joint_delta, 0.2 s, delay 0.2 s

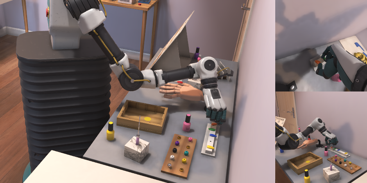R joints 32 13 72 -26 -95 79, 514 -444 38, 0 -2 -100, 2 -100 2, 10, tips 18 29 106, 17 65 108, 6 44 74, -10 40 66, -21 39 59. Torso joints 295. Camera -132 -1349 761, 28 82 -50, 96 -28 7

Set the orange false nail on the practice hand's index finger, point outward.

R496499493498515504501t500499501i500501500m500500500r500500500l499500500
